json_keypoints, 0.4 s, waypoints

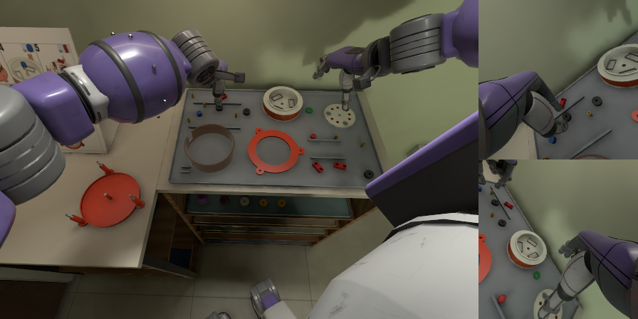R 397 -446 138, 6 -14 -99, 100 -6 7, 96, tips 15 -12 123, 21 106 124, 4 106 125, -13 107 122. L 554 -210 93, 2 -1 -100, -80 59 -3, 9, tips 15 -29 124, 15 -64 125, 7 -43 74, -10 -40 66. Base. Head -29 60. Camera 131 -33 532, 44 -25 -86, -49 -87 0
{"right": {"points": [389.1, -428.9, 256.6, 338.9, -442.1, 133.8, 454.4, -449.2, 142.2], "thumb": [15.0, -12.1, 123.1], "index": [21.1, 105.7, 124.2], "middle": [4.0, 106.4, 125.3], "ring": [-12.5, 106.7, 121.6]}, "left": {"points": [551.5, -208.8, 212.9, 542.5, -201.5, 92.6, 566.2, -218.9, 93.4], "thumb": [14.8, -29.1, 124.0], "index": [15.2, -64.0, 125.4], "middle": [6.7, -43.1, 73.7], "ring": [-9.9, -40.0, 66.0]}, "base": [0.0, 0.0, 0.000], "head": [-0.510, 1.041]}

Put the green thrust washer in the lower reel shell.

{"right": {"points": [385.2, -437.8, 249.7, 329.9, -421.9, 129.5, 440.9, -455.5, 129.9], "thumb": [14.9, -12.0, 123.1], "ring": [-12.6, 106.7, 121.6]}, "left": {"points": [551.7, -208.7, 213.2, 542.9, -201.5, 92.9, 566.2, -218.7, 93.6], "thumb": [14.9, -29.0, 124.0], "index": [15.2, -63.5, 125.4], "middle": [6.7, -43.2, 73.6], "ring": [-9.9, -40.0, 65.8]}, "base": [0.0, 0.1, 0.000], "head": [-0.511, 1.040]}
